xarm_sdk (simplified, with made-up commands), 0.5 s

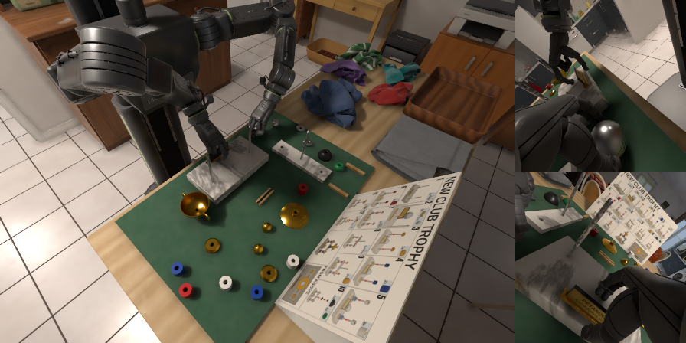R 338 0 67, 3 -1 -100, 100 -3 3, 45, tips 12 10 105, 20 68 105, 6 68 105, -8 34 52, -18 34 48. L 344 196 47, 0 0 -100, 0 100 0, 52, tips 13 -8 104, 19 -71 105, 5 -73 105, -9 -34 56, -18 -33 50. Base. Camera 777 -321 657, -39 47 -79, 74 67 3
right.set_servo_cartesian([337.6, 0.2, 67.3, 178.4, 0.3, 88.3])
right.set_gripper_position(471)
right.move_thumb(12.3, 10.5, 104.5)
right.move_index(19.6, 67.7, 105.3)
right.move_middle(5.5, 67.6, 105.4)
right.move_ring(-7.8, 33.5, 52.3)
right.move_little(-18.4, 33.5, 47.6)
left.set_servo_cartesian([343.7, 196.0, 46.5, -179.7, 0.0, -179.8])
left.set_gripper_position(546)
left.move_thumb(12.9, -7.7, 104.3)
left.move_index(19.5, -70.8, 105.4)
left.move_middle(5.3, -73.2, 105.2)
left.move_ring(-8.7, -33.5, 55.7)
left.move_little(-18.3, -33.1, 50.2)
base.move(0.0, 0.0, 0.0)

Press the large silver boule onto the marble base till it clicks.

right.set_servo_cartesian([337.5, 0.1, 67.3, 178.4, 0.2, 88.3])
right.set_gripper_position(636)
right.move_thumb(12.3, 2.4, 104.4)
right.move_index(19.5, 75.9, 105.5)
right.move_middle(5.5, 75.5, 105.5)
right.move_ring(-8.8, 33.4, 55.1)
right.move_little(-17.9, 33.0, 49.4)
left.set_servo_cartesian([343.5, 195.8, 42.1, -179.8, 0.1, -179.8])
left.set_gripper_position(473)
left.move_thumb(12.2, -10.3, 104.3)
left.move_index(20.2, -67.7, 105.5)
left.move_middle(5.3, -65.0, 105.2)
left.move_ring(-8.7, -33.3, 56.5)
left.move_little(-17.9, -33.2, 50.7)
base.move(-0.1, 0.1, 0.0)
